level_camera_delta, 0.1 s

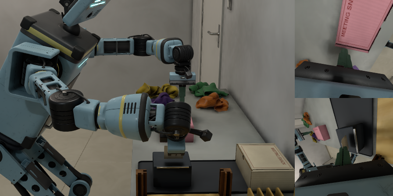R 79 509 1131, 2 70 72, 0 72 -70, 0. L 151 545 1709, 0 100 0, -100 0 1, 0. Base. Camera 662, 0 30 95, 100 0 0

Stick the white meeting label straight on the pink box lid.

R504482539504514497501 L500500500500500500501 B500500500
